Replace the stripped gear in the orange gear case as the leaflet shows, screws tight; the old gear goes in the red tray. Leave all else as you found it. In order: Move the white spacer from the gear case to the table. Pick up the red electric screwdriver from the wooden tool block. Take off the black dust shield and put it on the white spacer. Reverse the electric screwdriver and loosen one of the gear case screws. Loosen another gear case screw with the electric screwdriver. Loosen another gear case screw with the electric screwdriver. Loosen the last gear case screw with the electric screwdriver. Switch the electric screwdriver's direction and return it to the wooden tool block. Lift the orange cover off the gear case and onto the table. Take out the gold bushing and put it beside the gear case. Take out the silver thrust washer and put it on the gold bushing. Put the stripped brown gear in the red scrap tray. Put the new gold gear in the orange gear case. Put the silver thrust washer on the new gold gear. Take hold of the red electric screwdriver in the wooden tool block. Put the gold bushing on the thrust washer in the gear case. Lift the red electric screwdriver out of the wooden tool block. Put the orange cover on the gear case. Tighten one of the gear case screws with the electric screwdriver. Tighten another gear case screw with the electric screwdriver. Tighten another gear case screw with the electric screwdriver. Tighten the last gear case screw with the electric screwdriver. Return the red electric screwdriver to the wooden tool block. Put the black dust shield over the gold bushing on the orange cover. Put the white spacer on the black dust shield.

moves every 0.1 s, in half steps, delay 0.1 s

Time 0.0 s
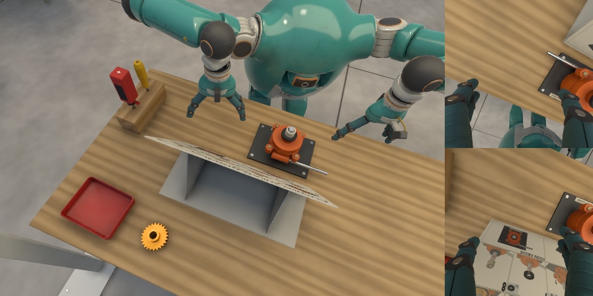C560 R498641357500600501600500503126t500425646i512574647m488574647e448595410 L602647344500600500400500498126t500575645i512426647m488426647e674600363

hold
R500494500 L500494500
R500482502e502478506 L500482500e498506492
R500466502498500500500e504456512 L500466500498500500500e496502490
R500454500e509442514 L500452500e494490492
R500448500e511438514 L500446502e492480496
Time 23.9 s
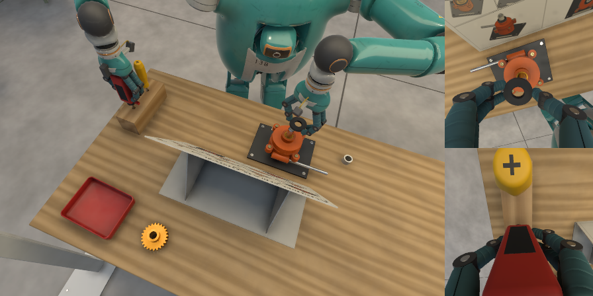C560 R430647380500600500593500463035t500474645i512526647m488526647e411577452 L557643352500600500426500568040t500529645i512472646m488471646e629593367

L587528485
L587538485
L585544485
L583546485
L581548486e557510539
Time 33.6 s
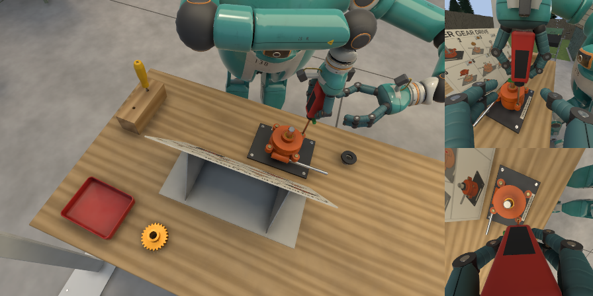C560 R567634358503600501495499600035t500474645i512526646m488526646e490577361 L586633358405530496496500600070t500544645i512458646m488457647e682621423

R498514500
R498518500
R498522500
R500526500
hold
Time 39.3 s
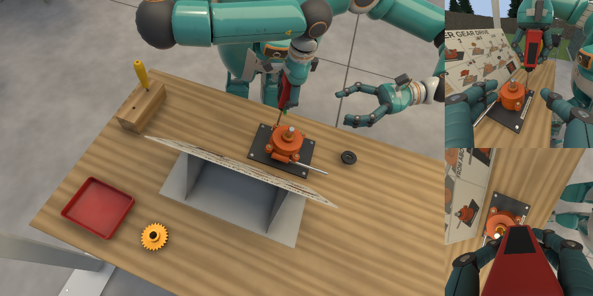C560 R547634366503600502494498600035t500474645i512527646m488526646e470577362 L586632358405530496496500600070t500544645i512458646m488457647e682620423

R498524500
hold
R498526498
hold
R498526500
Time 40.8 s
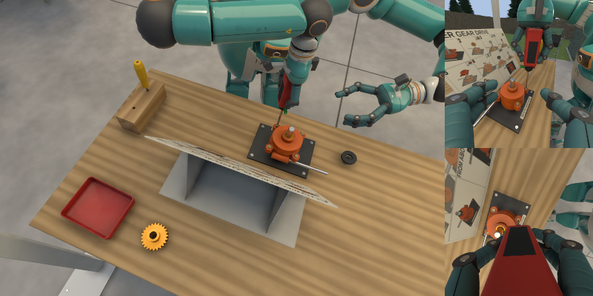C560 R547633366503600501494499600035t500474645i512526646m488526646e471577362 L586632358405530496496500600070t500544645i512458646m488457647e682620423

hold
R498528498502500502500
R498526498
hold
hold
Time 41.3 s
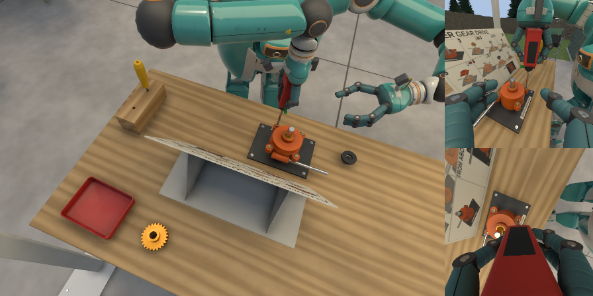C560 R547633366503600502495499600035t500474645i512526646m488526646e470577362 L586632358405530496496500600070t500544645i512458646m488457647e682620423

hold
R496488499
R495454495
R488450471
R479472448
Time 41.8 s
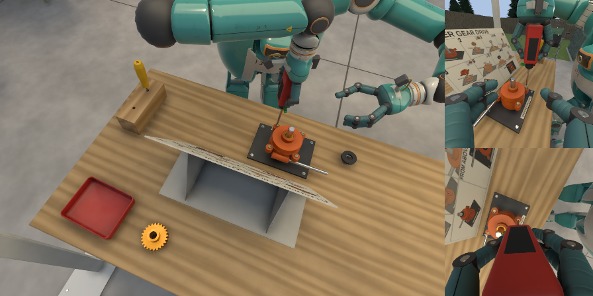C560 R546631366502600503495498600035t500474645i512527647m488526646e470576363 L586633358405530496496500600070t500544645i512458646m488457647e682620423

R471498431
R470506425500500502500e484508502
R476508441e490504501
R485504460
R492502481
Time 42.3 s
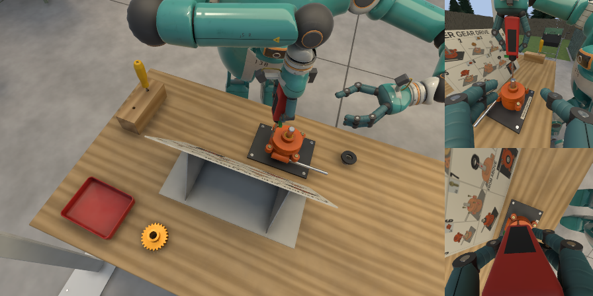C560 R540627350502600503495497600035t500474645i512527647m488526646e466577364 L586632357405530496496500600070t500544645i512458646m488457647e682620423

R497500494
hold
hold
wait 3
R502506500
R504518499
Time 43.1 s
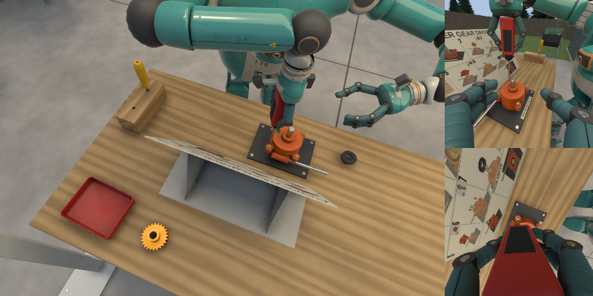C560 R539627346501600502495498600035t500474645i512527647m488526646e466577364 L586632358405530496496500600070t500544645i512458646m488457647e682620423

R502528500
R500532500
R500532500
R500528500
R500528500
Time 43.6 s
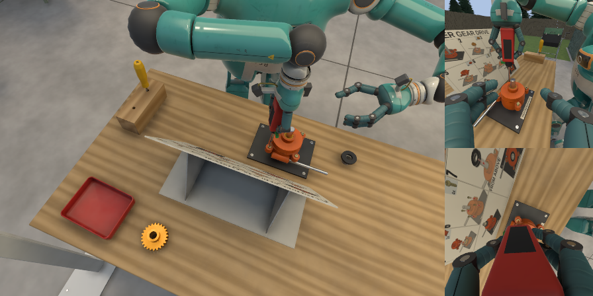C560 R539634346502600502494498600035t500474645i512527647m488526646e466581363 L586632358405530496496500600070t500544645i512458646m488457647e682620423

R500528500
hold
hold
hold
hold
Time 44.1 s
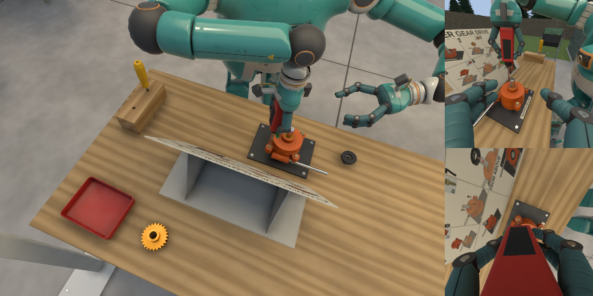C560 R539634346502600502495498600035t500474645i512526646m488526646e466581363 L586633358405530496496500600070t500544645i512458646m488457647e682621423

R498526500
R498512498
R498502498
R498508500
R498514500
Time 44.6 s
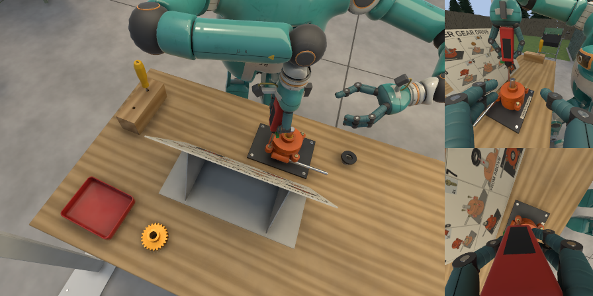C560 R539634346502600503495498600035t500474645i512526646m488526646e466581362 L586633358405530496496500600070t500544645i512458646m488457647e682621423

R498520500
R498522500
R498526500
hold
R498528500
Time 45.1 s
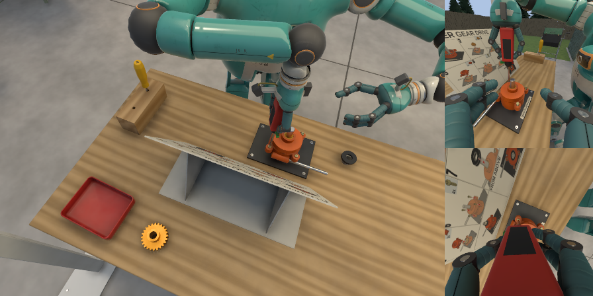C560 R539634346502600502494498600035t500474645i512527646m488526646e466581363 L586632358405530496496500600070t500544645i512458646m488457647e682620423

hold
hold
hold
hold
R498528498
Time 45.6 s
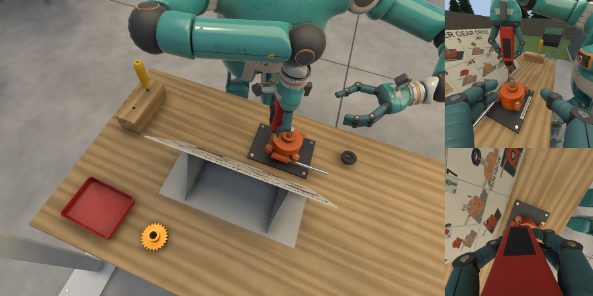C560 R539633346502600502495498600035t500474645i512526646m488526646e466581363 L586632358405530496496500600070t500544645i512458646m488457647e682621423

hold
R496528501
R496528501
hold
R498528500
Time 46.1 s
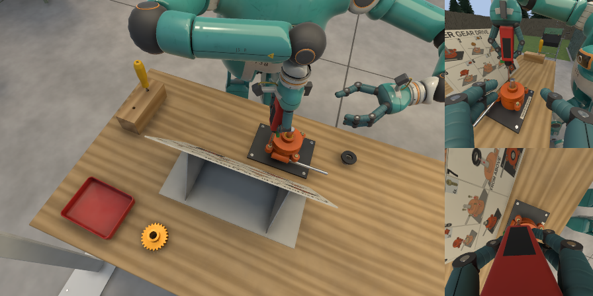C560 R539633346502600502495498600035t500474645i512526646m488526646e466581363 L586632358405530496496500600070t500544645i512458646m488457647e682621423

hold
hold
hold
hold
hold
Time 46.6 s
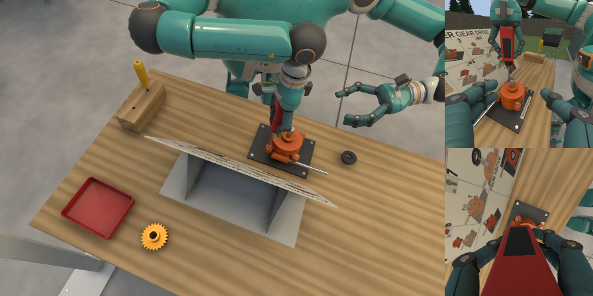C560 R540633346502600502495498600035t500474645i512526646m488526646e466581363 L586632358405530496496500600070t500544645i512458646m488457647e682621423

R498490498
R501456496
R527452489
R552474481498500500500
R569498473e569494489
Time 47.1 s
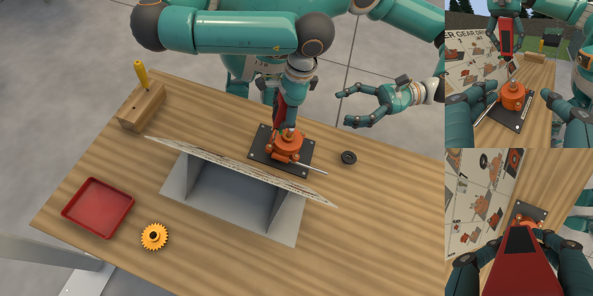C560 R541627345502600502495498600035t500474645i512527647m488526646e469578362 L586632357405530496496500600070t500544645i512458646m488457647e682620423

R571506471e573498491 L502504500502500500500
R558508477500502498500e558500495
R540508483e540504497 L498502500
R521502491
hold
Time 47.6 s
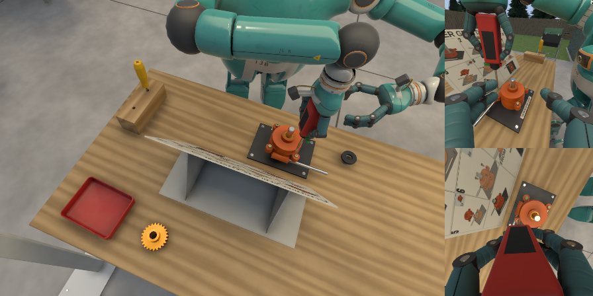C560 R558628338502600502495498600035t500474645i512527647m488526646e486578360 L586632358405531496496500600070t500544645i512458646m488457647e682620423

hold
hold
hold
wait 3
R500502500
R500512502
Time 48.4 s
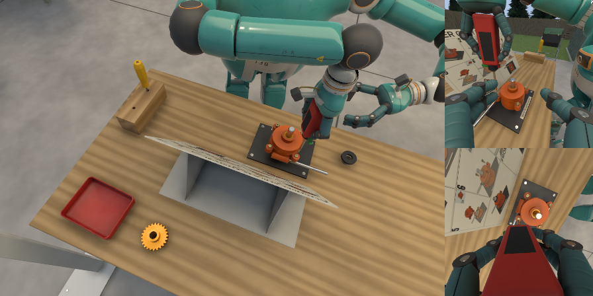C560 R558628338502600502495498600035t500474645i512527647m488526646e486578360 L586632358405531496496500600070t500544645i512458646m488457647e682620423

R502522504
R502528504
R500530500
R500528500
R500526500
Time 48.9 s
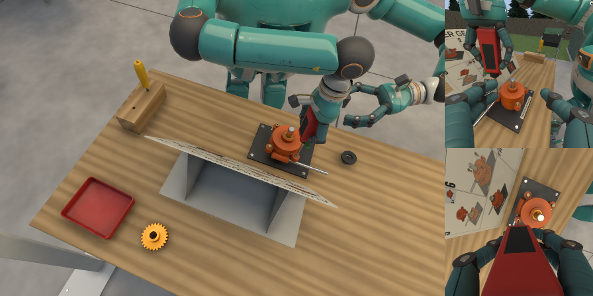C560 R559634339502600502495498600035t500474645i512527647m488526646e486582359 L586632358405531496496500600070t500544645i512458646m488457647e682620423

R500528500
R500528500
hold
hold
hold
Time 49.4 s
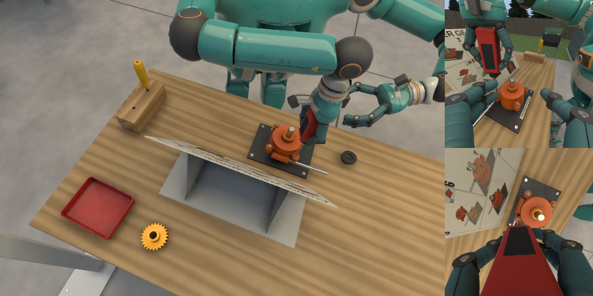C560 R559634339503600501496499600035t500474645i512526646m488526646e486582359 L586633358405531496496500600070t500544645i512458646m488457647e682620423

R498530500
hold
R498520498
R498508498
R498506498
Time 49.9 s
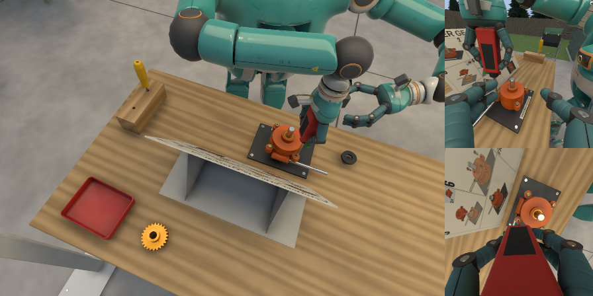C560 R559634339503600501496499600035t500474645i512526646m488526646e486582359 L586633358405531496496500600070t500544645i512458646m488457647e682620423

R498512500
R498518500
R498522500
R498526500
R498528498
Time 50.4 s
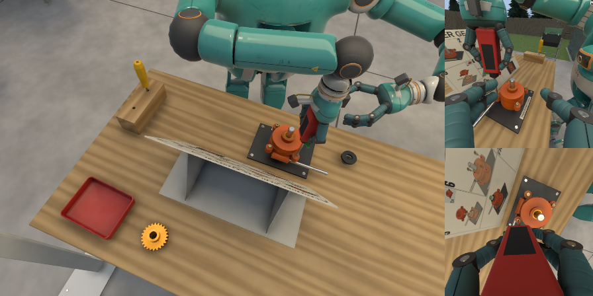C560 R559634339503600501496499600035t500474645i512526646m488526646e486582359 L586632358405531496496500600070t500544645i512458646m488457647e682620423

R498530498
hold
hold
hold
R498530498
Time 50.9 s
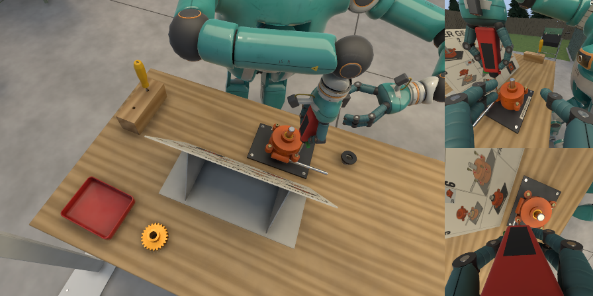C560 R559634339503600501496499600035t500474645i512526646m488526646e486582359 L586632358405531496496500600070t500544645i512458646m488457647e682620423

hold
R498530500
R498530500
R498530498
R498528498
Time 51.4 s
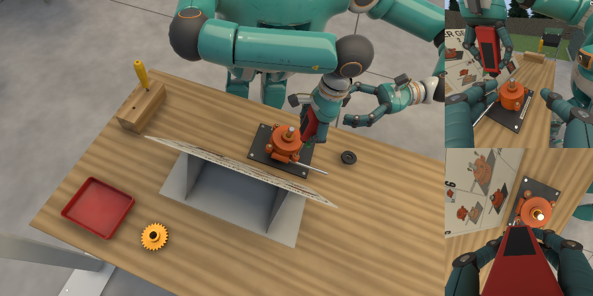C560 R559633339503600501496499600035t500474645i512526646m488526646e486582359 L586632358405531496496500600070t500544645i512458646m488457647e682620423

hold
hold
hold
hold
R498528498
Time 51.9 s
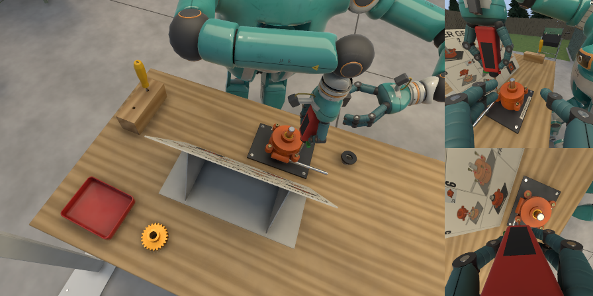C560 R559633339503600501496499600035t500474645i512526646m488526646e486582359 L586632358405531496496500600070t500544645i512458646m488457647e682620423

R498516498
R498506498
R498506498
R498506500
hold
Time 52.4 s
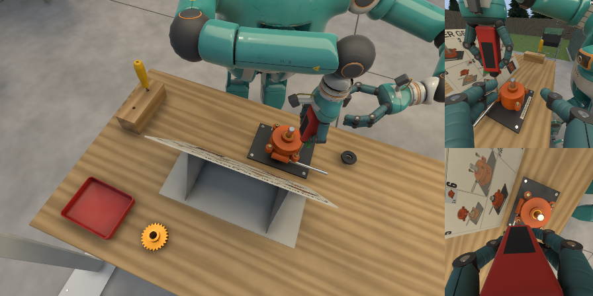C560 R559633338502600502495498600035t500474645i512527646m488526646e486582359 L586632358405531496496500600070t500544645i512458646m488457647e682620423

hold
hold
hold
hold
R500484500 L491502475
